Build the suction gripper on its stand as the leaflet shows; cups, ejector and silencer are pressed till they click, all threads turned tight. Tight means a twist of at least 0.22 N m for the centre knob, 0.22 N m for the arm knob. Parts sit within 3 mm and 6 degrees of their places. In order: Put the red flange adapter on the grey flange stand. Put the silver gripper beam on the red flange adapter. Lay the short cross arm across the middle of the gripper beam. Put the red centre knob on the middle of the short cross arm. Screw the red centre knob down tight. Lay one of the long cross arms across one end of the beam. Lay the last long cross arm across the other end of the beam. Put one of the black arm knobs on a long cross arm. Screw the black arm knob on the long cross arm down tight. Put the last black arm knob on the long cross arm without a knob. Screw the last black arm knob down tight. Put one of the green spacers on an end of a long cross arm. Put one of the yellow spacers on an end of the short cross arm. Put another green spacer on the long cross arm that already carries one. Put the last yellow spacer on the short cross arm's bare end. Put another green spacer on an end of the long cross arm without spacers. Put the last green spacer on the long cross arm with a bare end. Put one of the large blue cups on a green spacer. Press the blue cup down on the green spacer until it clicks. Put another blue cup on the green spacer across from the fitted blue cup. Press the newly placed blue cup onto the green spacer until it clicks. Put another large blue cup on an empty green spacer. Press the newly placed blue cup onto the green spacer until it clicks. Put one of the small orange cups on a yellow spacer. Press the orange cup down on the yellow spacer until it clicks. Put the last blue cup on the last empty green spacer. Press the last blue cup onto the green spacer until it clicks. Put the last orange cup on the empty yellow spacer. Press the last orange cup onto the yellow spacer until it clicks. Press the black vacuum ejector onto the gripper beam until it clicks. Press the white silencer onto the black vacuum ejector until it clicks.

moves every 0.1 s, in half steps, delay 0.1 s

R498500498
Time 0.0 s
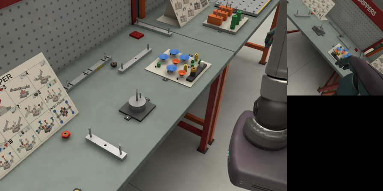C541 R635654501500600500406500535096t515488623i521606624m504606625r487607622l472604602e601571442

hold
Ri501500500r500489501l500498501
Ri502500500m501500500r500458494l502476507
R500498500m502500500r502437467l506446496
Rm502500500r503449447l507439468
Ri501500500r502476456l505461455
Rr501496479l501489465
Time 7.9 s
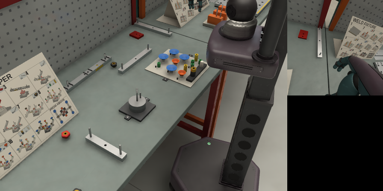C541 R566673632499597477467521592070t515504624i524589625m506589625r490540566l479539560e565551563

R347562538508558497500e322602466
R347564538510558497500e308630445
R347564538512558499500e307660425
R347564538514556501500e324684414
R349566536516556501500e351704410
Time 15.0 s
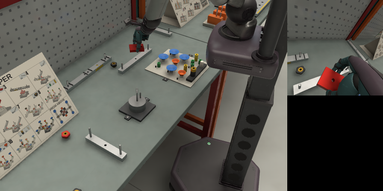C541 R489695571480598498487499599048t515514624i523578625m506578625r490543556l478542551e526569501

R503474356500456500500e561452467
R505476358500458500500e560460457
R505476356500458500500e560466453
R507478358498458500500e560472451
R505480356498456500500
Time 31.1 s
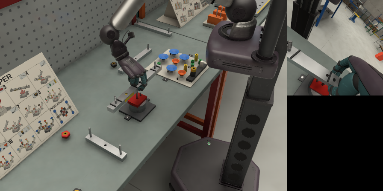C541 R490692489500600500582500442025t515526624i523566625m506566625r490543556l478542551e518589551

hold
hold
hold
R504514502500500502500
R504532502t503521493
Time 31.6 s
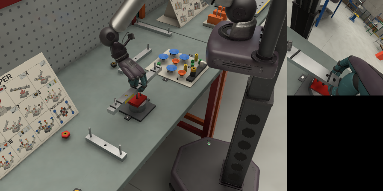C541 R490694489501600501581500442025t515526624i523566625m506566625r490543556l478542551e517590550

R504548502
R504552502
R504550500
R504542500
R504528500
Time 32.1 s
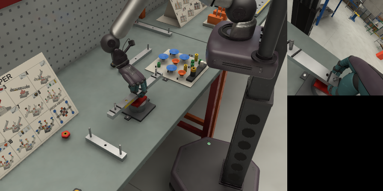C541 R490703490500600501581500442024t516526624i523566625m506566625r490543556l478542551e515595550

hold
hold
hold
R502494502500498500500
R502492502
R502492502500496500500
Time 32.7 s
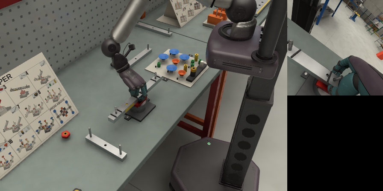C541 R491706489500600501581501442025t516526624i523566625m506566625r490543556l478542551e514598549

hold
R504496502
R504498500
R504500500
hold
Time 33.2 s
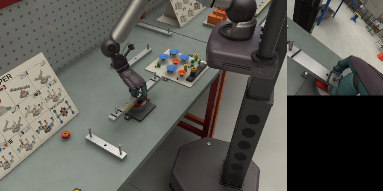C541 R491706490500600501582500443025t516526624i523566625m506566625r490543556l478542551e514598549

hold
R502502502t501516496i499492498m500493498
Rt500505499i500497499m500497499
Rt500499500i500501500m500501500
Rt500497500i500503500m500503500
Rt500495500i500505500m500505500
Rt500492500i500509500m500509500r500498504l501498503
Rt500495500i500507500m500507500r500499503l500499503
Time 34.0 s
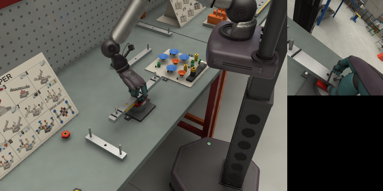C541 R491707490500600501582500443029t516524624i523568625m506568625r490543556l478542551e513598549

Ri500503500m500504500r500498507l501498505
Rr500499504l500499503
hold
Rr500500502l500500502
Rr500500502
Rr500500502
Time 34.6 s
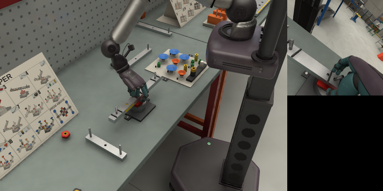C541 R491707490500600501582500443042t515518624i523575625m507576625r490541564l478540557e513598549

Rr500500502l500500502
hold
R504492500
R502462498500502502500r500499501l501499501
R498428494500508502500
R484402471500526500500l501500500
R472398444500548500500t500499500i500501500m500501500
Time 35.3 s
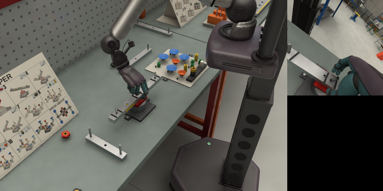C541 R490701489500600501581501442042t515518624i523575625m507576625r490540566l479539560e515595549

R458412416500566500500
R449432404500578500500
R446454395498586500500
R442470395498588500500
R444488393498590500500
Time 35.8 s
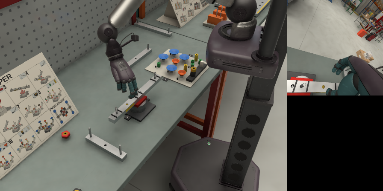C541 R482687474500600502551501414044t515517624i523576625m507577625r490540566l479539560e517585546

R442500393498590502500
R444516393498590502500
R444530393500590504500
R444554395500588504500
R444576397500586504500
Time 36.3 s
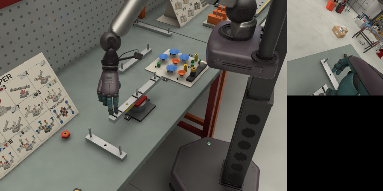C541 R470688451502600501487501401044t515517624i523576625m507577625r490540566l479539560e516582532

R451602410500576504500
R460620425500564504500
R476624450500544504500
R486612471500526504500
R495578490
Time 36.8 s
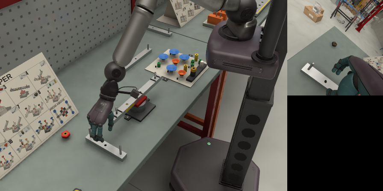C541 R461709435501600500446501416044t515517624i523576625m507577625r490540566l479539560e512590507

R500544498500506502500
hold
hold
hold
hold
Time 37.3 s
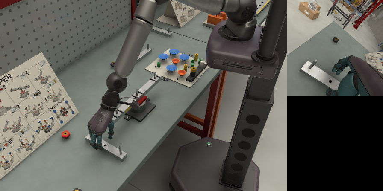C541 R460716434501600500442500418044t515517624i523576625m507577625r490540566l479539560e511597503

R502520502
R502536502t500505500i500495500m500495500
R502536502
Rt500505500i500495500m500495500
Rt500504500i500495500m500495500
Rt499504500i500495500m500495500
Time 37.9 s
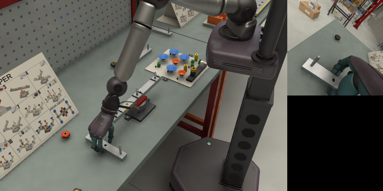C541 R460721434501600500442501418035t516522624i523571625m507572625r490540566l479539560e509602503

Rt499504500i500495500m500495500
Rt500504500i500499500m500495500
Rt500501500i500499500m500499500
Rt501508498i500495499m500496498r500500499l500500499
Rt501516496i499491498m499492497r500500497l500500497
Rt502521494i499488497m499489496
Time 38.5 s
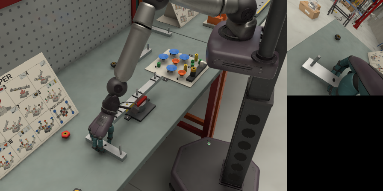C541 R460722434500600500442500418027t515525624i524567626m507568626r490540566l479539559e509602503

Rt502520494r500500497
Rt502521494i499488497m500489496r500500497l501501498
Rl501501498
Rr500500497l501501498
Rr500500497l500500498
hold
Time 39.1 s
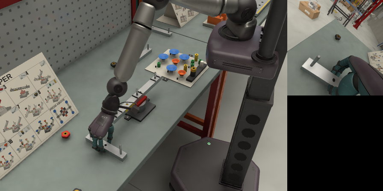C541 R460722434500600500442500418024t515526624i524566626m507566625r490540560l479540555e509602503

R502494500r500501497l500500498
R504464502
R506428504
R509394515t502522493r499501499l500501499
R514374527
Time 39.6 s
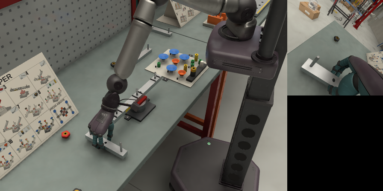C541 R460718434501600500442501418025t515526624i524566626m507566625r490541557l479540552e510599503

R525372544
R534378559r500502499l500501499
R542392578
R551406590
R556420601
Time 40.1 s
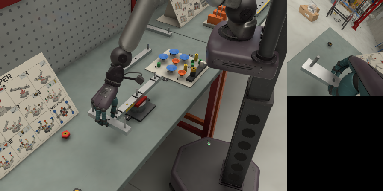C541 R465695443500600500442500418024t515526624i524566626m507566625r490543556l478542551e518578512

R562434607
R563448613
R567460618
R567474620
R569488622
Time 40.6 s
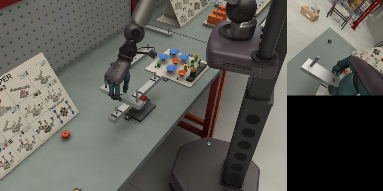C541 R477682466500600500442500418024t515526624i524566626m507566625r490543556l478542551e528564532

R567506620
R564522611t503522493i498488496
R551542586500500498500
R536552557
R520544530
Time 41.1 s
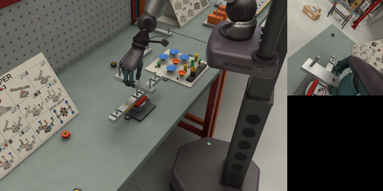C541 R489686487500600500442500418024t515526624i524566626m507566625r490543556l478542551e536564553

hold
hold
hold
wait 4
R504502502
R504508502
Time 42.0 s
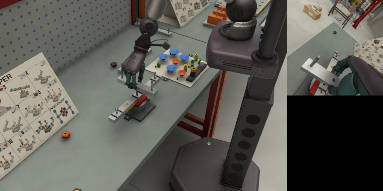C541 R490690489501600500442501418024t515526624i524566626m507566625r490543556l478542551e534568557

R504512502
R502512502
hold
hold
R504500500
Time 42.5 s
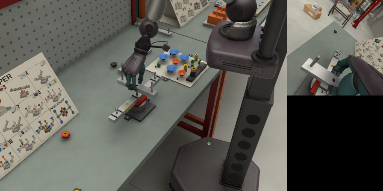C541 R490693490501600500442501418024t515526624i524566626m507566625r490543556l478542551e533570558

hold
hold
hold
R502514502
R502530502
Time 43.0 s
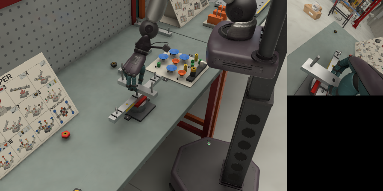C541 R490693490501600500442501418024t515526624i524566626m507566625r490543556l478542551e533571558

R502540502500500502500
R502540500
R502528500
Rt504522493
hold
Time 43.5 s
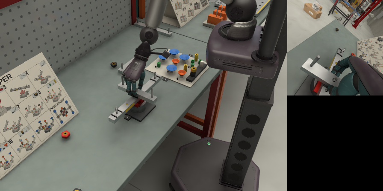C541 R490700490500600500442501418024t515526624i524566626m507566625r490543556l478542551e529576559

hold
R504498502
hold
R504500502t502516495i498491497m499493497
Rt500506499i499497499m500497499
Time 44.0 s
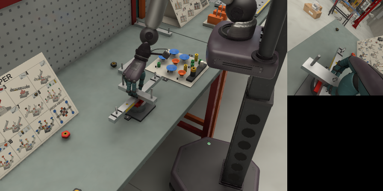C541 R490701490500600500442500418024t516526624i524566626m507566625r490543556l478542551e528577559

Rt500499500i500501500m500501500
Rt500497500i501503500m500503500
Rt500495500i500505500m500505500
Rt500491500i500509500m500509500r500498504l500498503
Rt499494500i500507500m500507500r500499504l500499503
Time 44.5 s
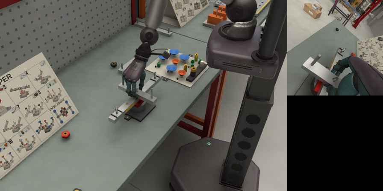C541 R490701490500600500442500418033t516522624i524571626m507570625r490543556l478542551e528577559

R502498500t499497500i500503500m500504500r500498507l501498505
Rl500499502
Rt500501500r500500504l500500502
Rt500501500r500500502l501499503
Rr500500502
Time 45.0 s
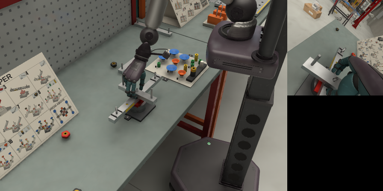C541 R490701490500600500442500418043t515518624i524575626m507576625r490541563l478540555e528577559

Rl501499503
Rr500500501
Rr500500501
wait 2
R500472500
R492446497
R463432489500502500500
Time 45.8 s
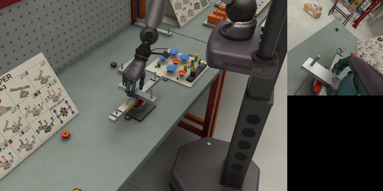C541 R490699490500600500442500418042t515518624i524575626m507576625r490540566l479539559e529577559

R431438481500504500500t500498500i500502500m499501500
R400454470500506500500
R382470465500508500500e467500435
R373482462500508500500m500501500e457514428
R369490462500508500500e452526426
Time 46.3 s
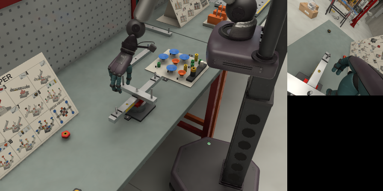C541 R476690486501600501440501420045t515517624i524577626m506577625r490540566l479539559e529570551

R369498462500508502500e448538426
R369504462500508502500
R369512462500510502500
R369518462500510502500
R370526464500510502500
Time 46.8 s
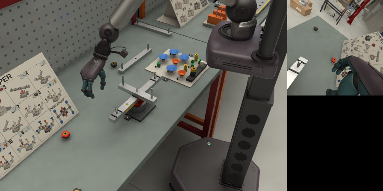C541 R447690478501600500435501424046t515517624i524577626m506578625r490541566l479539559e519578537

R376534464500508502500
R394548470500506502500
R416554475500506502500
R449544486
R474526494
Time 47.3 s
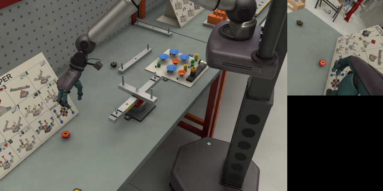C541 R425699471501600500431501427046t515517624i524577626m506578625r490541566l479539559e509595524

hold
hold
hold
hold
B500501500
B498509500
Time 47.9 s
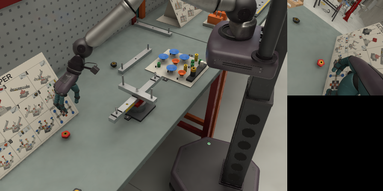C541 R423701471500600500431501428046t515517624i524577626m506578625r490541566l479539559e508601522

B496523500
B494537500
B492544500
B492541500
B495529500
